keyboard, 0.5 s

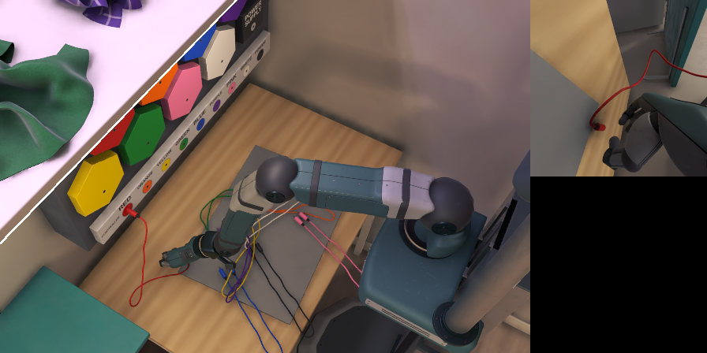R -240 1452 701, -35 74 57, -86 0 -52, 14, tips 17 26 106, 17 68 108, 6 43 74. Base. Camera 1493, 1 83 55, 100 -1 0

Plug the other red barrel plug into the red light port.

> a9 f29 w5 i2 q2 l3
